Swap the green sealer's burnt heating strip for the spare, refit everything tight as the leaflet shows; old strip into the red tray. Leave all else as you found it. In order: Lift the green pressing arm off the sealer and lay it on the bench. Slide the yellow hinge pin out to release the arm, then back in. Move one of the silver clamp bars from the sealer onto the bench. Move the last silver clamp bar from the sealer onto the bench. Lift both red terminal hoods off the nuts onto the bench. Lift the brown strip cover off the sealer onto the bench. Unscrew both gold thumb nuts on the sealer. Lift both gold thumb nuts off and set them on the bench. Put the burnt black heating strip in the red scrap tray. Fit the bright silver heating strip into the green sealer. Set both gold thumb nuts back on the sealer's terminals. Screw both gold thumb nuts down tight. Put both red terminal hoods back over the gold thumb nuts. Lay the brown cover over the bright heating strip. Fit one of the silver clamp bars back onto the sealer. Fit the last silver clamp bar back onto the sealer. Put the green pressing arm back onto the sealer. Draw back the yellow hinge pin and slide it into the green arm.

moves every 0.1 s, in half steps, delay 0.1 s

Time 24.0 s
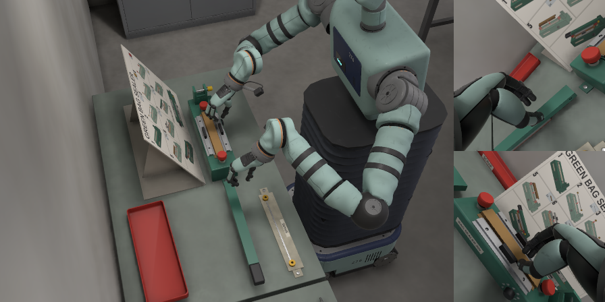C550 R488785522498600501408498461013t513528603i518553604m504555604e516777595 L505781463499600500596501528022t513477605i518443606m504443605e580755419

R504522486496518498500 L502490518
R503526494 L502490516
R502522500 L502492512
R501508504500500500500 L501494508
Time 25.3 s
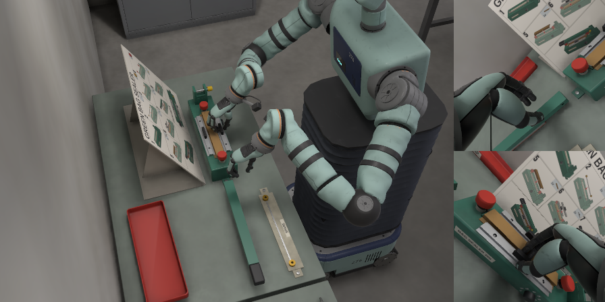C550 R489791519500600500404500471009t513528605i518550606m504550606e518779594 L505779467499600500596500528022t513477605i518443606m504443605e577755420

Rt500506500i500493500m500494500
Rt501511496i499491497m500496498
Rt503530484i498479489m501490494
Rt507543468i497469479m501484489
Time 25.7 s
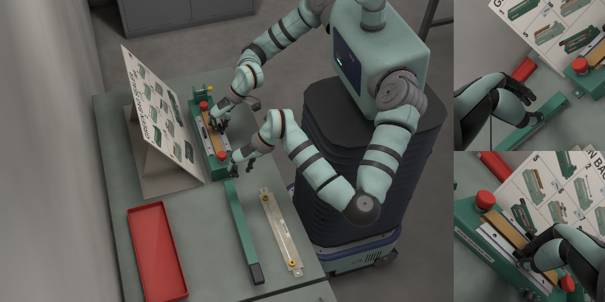C550 R489791519500600500404500471004t513530605i518547606m503547606e518779594 L505779467499600500596500528022t513477605i518443606m504443605e577755420

Rt508545463i497467476m501483488
Rt508545463i497466476m500482489
Rt508545464
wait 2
R504492501
R504484501
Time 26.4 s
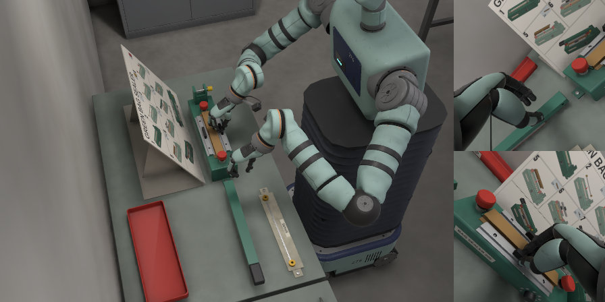C550 R489792519500600500404500472001t513532604i518546606m504546605e518779594 L505779467499600500596500528022t513477605i518443606m504443605e577755420

R502474502
R504466502
R504474501
R502486500
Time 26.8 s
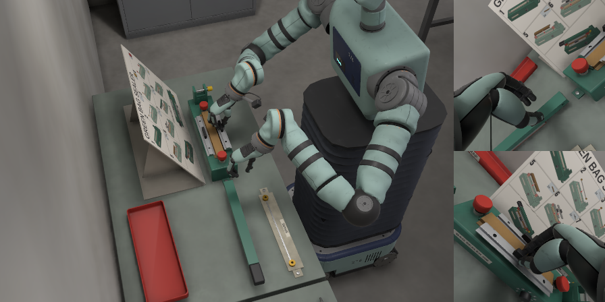C550 R489787519500600500404500471001t513532604i518546606m504546605e517778592 L505779467499600500596501528022t513477605i518443606m504443605e577755420

R500494502
hold
hold
R504472502t508543467i497468478m500483490
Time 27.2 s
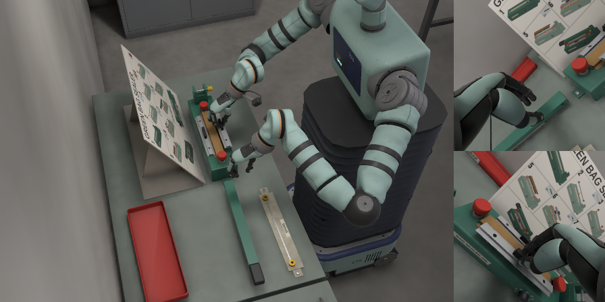C550 R489786519500600500404500471001t513532604i518546606m504546605e517778591 L505779467499600500596500528022t513477605i518443606m504443605e577755420

R503446508t506539474i497471482m500485491 L501498504
R500440532t505533480i498476486m500488493e479476509 L491500521
R499448558t503527486i498480490m500490495e463458554 L476500543
R495468584t503524489i498482492m500491496e463448596 L461502568
